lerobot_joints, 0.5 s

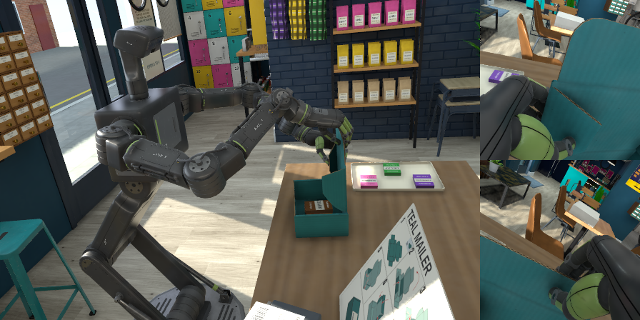R joints 80 20 -63 85 37 -69 56, 655 -20 1092, 33 21 -92, 93 9 36, 0, tips 15 41 123, 21 55 124, 4 56 124, -13 56 122, -28 60 109. L joints 80 44 -94 96 22 -29 128, 634 84 980, 32 -74 -59, -94 -30 -13, 22, tips 15 -29 124, 21 -66 125, 4 -65 125, -13 -65 122, -28 -63 109. Torso joints 410. Base. Camera 692 -1099 1523, -28 87 -40, 96 26 -12
{"right_j1.pos": 80.2, "right_j2.pos": 20.3, "right_j3.pos": -62.8, "right_j4.pos": 85.4, "right_j5.pos": 37.2, "right_j6.pos": -69.2, "right_j7.pos": 56.2, "right_grip.pos": 0, "right_thumb_x.pos": 15.3, "right_thumb_y.pos": 41.5, "right_thumb_z.pos": 122.5, "right_index_x.pos": 20.5, "right_index_y.pos": 54.8, "right_index_z.pos": 124.5, "right_middle_x.pos": 3.8, "right_middle_y.pos": 56.2, "right_middle_z.pos": 123.7, "right_ring_x.pos": -12.6, "right_ring_y.pos": 56.1, "right_ring_z.pos": 122.5, "right_little_x.pos": -28.0, "right_little_y.pos": 59.8, "right_little_z.pos": 109.3, "left_j1.pos": 80.4, "left_j2.pos": 43.5, "left_j3.pos": -94.4, "left_j4.pos": 95.7, "left_j5.pos": 22.0, "left_j6.pos": -28.6, "left_j7.pos": 127.6, "left_grip.pos": 23, "left_thumb_x.pos": 15.0, "left_thumb_y.pos": -28.8, "left_thumb_z.pos": 123.9, "left_index_x.pos": 21.2, "left_index_y.pos": -66.2, "left_index_z.pos": 124.8, "left_middle_x.pos": 4.1, "left_middle_y.pos": -65.3, "left_middle_z.pos": 125.0, "left_ring_x.pos": -12.8, "left_ring_y.pos": -65.2, "left_ring_z.pos": 122.0, "left_little_x.pos": -27.9, "left_little_y.pos": -62.6, "left_little_z.pos": 109.4, "t1.pos": 409.5, "forward.pos": 0.0, "left.pos": 0.0, "turn_left.pos": 0.0}

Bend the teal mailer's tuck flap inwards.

{"right_j1.pos": 74.4, "right_j2.pos": 23.9, "right_j3.pos": -64.2, "right_j4.pos": 96.8, "right_j5.pos": 21.0, "right_j6.pos": -67.5, "right_j7.pos": 66.3, "right_grip.pos": 0, "right_thumb_x.pos": 18.5, "right_thumb_y.pos": 67.6, "right_thumb_z.pos": 109.3, "right_index_x.pos": 19.7, "right_index_y.pos": 38.5, "right_index_z.pos": 117.2, "right_middle_x.pos": 4.8, "right_middle_y.pos": 51.4, "right_middle_z.pos": 121.7, "right_ring_x.pos": -11.6, "right_ring_y.pos": 50.1, "right_ring_z.pos": 120.5, "right_little_x.pos": -27.2, "right_little_y.pos": 57.3, "right_little_z.pos": 108.6, "left_j1.pos": 80.4, "left_j2.pos": 43.5, "left_j3.pos": -94.3, "left_j4.pos": 95.6, "left_j5.pos": 22.0, "left_j6.pos": -28.7, "left_j7.pos": 127.6, "left_grip.pos": 22, "left_thumb_x.pos": 15.2, "left_thumb_y.pos": -29.8, "left_thumb_z.pos": 123.8, "left_index_x.pos": 21.1, "left_index_y.pos": -66.3, "left_index_z.pos": 124.8, "left_middle_x.pos": 4.0, "left_middle_y.pos": -65.1, "left_middle_z.pos": 124.6, "left_ring_x.pos": -12.6, "left_ring_y.pos": -64.0, "left_ring_z.pos": 121.7, "left_little_x.pos": -27.9, "left_little_y.pos": -62.6, "left_little_z.pos": 109.4, "t1.pos": 409.5, "forward.pos": 0.1, "left.pos": 0.1, "turn_left.pos": 0.0}
